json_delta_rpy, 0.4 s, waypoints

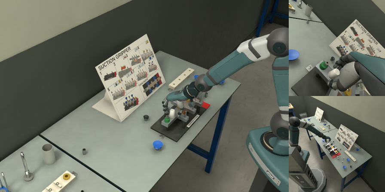R 379 -337 923, 0 0 -100, 66 -75 0, 40, tips 16 20 124, 25 74 125, 7 77 125. Base. Camera 899 680 1906, -27 -74 -62, -95 31 5

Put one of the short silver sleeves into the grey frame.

{"arm": {"position": {"x": 22.8, "y": 2.3, "z": 38.9}, "rotation": {"roll": 0.0, "pitch": -0.1, "yaw": 2.0}, "grip": 0.43, "thumb": {"thumb_x": -1.1, "thumb_y": -2.1, "thumb_z": -0.5}, "index": {"index_x": -0.6, "index_y": 1.0, "index_z": -0.3}, "middle": {"middle_x": 0.1, "middle_y": -0.3, "middle_z": 0.0}}}
